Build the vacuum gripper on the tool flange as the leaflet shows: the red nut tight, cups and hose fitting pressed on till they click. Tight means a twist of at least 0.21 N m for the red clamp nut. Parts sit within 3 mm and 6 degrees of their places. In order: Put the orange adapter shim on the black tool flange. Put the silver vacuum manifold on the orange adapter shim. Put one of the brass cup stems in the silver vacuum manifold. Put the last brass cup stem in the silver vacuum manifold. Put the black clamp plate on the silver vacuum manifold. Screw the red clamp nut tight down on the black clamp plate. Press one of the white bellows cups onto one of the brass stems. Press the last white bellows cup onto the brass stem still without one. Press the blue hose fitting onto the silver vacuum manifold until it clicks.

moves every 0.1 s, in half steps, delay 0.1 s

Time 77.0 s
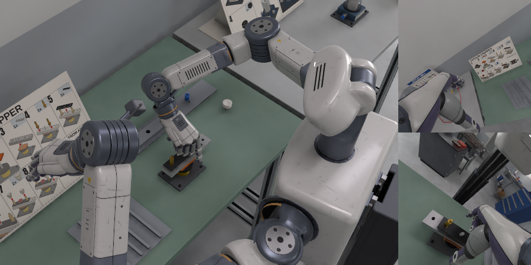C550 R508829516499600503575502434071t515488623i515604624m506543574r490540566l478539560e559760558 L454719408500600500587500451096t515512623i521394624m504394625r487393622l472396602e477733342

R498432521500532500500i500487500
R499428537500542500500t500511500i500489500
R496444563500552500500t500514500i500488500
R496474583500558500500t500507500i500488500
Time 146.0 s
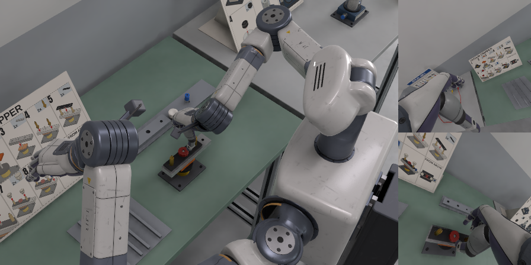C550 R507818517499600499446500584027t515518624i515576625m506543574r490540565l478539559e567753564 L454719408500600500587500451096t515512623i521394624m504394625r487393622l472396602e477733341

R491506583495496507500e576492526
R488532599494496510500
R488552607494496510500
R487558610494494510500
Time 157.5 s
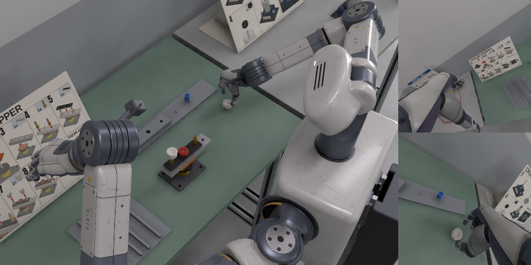C550 R543842581500600499454500589026t515518624i515575625m506544574r490540566l479539560e626751568 L454719408500600500587500451096t515512623i521394624m504394625r487393622l472396602e477733341

hold
R500518500
R500534500
R500540500
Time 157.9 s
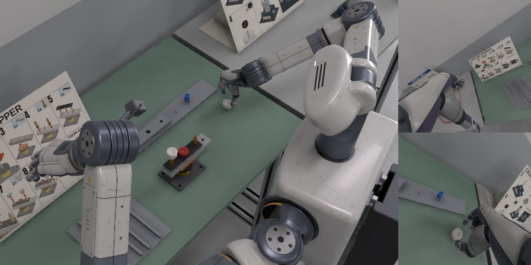C550 R543842581500600500454500589026t515518624i515575625m506544574r490540566l479539560e626751568 L454719408500600500587500451096t515512623i521394624m504394625r487393622l472396602e477733341

R500530500e484506504
R502518499e490500503
hold
R500500500
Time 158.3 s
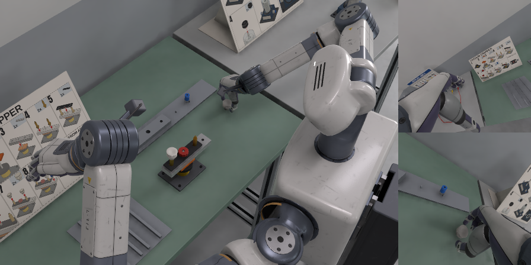C550 R543849581500600500454500589026t515518624i515575625m506544574r490540566l479539560e622753569 L454719408500600500587500451096t515512623i521394624m504394625r487393622l472396602e477733341

hold
hold
Rt500504500i500495500
hold
hold
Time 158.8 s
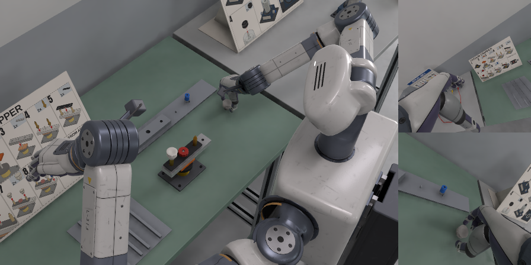C550 R543849581500600500454500589025t515519624i516575625m506544574r490540566l479539560e622753569 L454719408500600500587500451096t515512623i521394624m504394625r487393622l472396602e477733341

Rt500503500i499495500
Rt500503500
Ri500495500
Rt500503501i500494500
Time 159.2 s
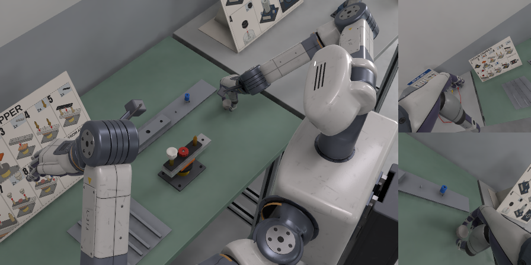C550 R543849581500600500454500589018t515523624i515569626m506544574r490540566l479539560e622753569 L454719408500600500587500451096t515512623i521394624m504394625r487393622l472396602e477733341

Rt500503500
R500490500t500501500i500498499
R499472498t500508498i501492497m500500499r500500499l500500499
R492452484500502500500t501515496i502485495m500500497r500500497l501500497
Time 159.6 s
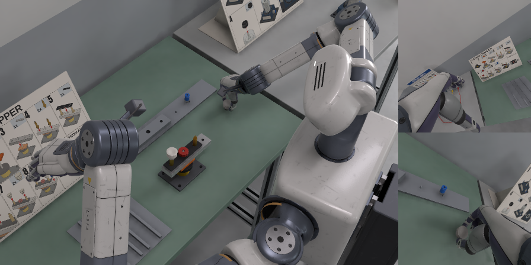C550 R543849581500600500454500589016t515524625i515566626m506544574r490540566l479539560e622753569 L454719408500600500587500451096t515512623i521394624m504394625r487393622l472396602e477733341

R481442463t502520494i503481494
R469442435500504500500m500500497r500500497
R460444417500506500500t502520495i503481494m500500497r500500497l501500497
R454446407500506500500t502519495m500500497e438500511
